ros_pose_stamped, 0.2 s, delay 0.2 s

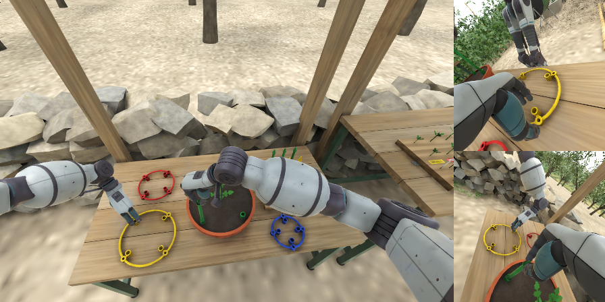R 472 126 299, -1 1 -100, 33 94 0, 0, tips 21 43 153, 24 70 154, 9 56 79. L 501 484 67, 0 0 -100, 57 82 0, 61, tips 22 -18 153, 34 -98 154, 9 -99 154. Head 3 46. Camera 137 4 908, 70 4 -72, 5 -100 0
right_pose: {position: {x: 0.4723, y: 0.1262, z: 0.2993}, orientation: {x: -0.167, y: -0.986, z: -0.003, w: 0.004}}
right_gripper: {position: 0.0000}
right_thumb: {thumb_x: 0.0213, thumb_y: 0.0431, thumb_z: 0.1532}
right_index: {index_x: 0.0244, index_y: 0.0701, index_z: 0.1544}
right_middle: {middle_x: 0.0087, middle_y: 0.0561, middle_z: 0.0789}
left_pose: {position: {x: 0.5014, y: 0.4840, z: 0.0671}, orientation: {x: 0.298, y: 0.954, z: 0.000, w: 0.001}}
left_gripper: {position: 0.0606}
left_thumb: {thumb_x: 0.0217, thumb_y: -0.0175, thumb_z: 0.1531}
left_index: {index_x: 0.0338, index_y: -0.0983, index_z: 0.1544}
left_middle: {middle_x: 0.0090, middle_y: -0.0988, middle_z: 0.1545}
head: {pan: 0.051, tilt: 0.800}

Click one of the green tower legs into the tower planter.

right_pose: {position: {x: 0.4721, y: 0.1263, z: 0.2990}, orientation: {x: -0.167, y: -0.986, z: -0.003, w: 0.005}}
right_gripper: {position: 0.0070}
right_thumb: {thumb_x: 0.0212, thumb_y: 0.0385, thumb_z: 0.1532}
right_index: {index_x: 0.0234, index_y: 0.0767, index_z: 0.1547}
right_middle: {middle_x: 0.0087, middle_y: 0.0551, middle_z: 0.0829}
left_pose: {position: {x: 0.5008, y: 0.4840, z: 0.0659}, orientation: {x: 0.298, y: 0.954, z: 0.000, w: 0.001}}
left_gripper: {position: 0.0611}
left_thumb: {thumb_x: 0.0214, thumb_y: -0.0167, thumb_z: 0.1534}
left_index: {index_x: 0.0337, index_y: -0.0982, index_z: 0.1541}
left_middle: {middle_x: 0.0090, middle_y: -0.0987, middle_z: 0.1545}
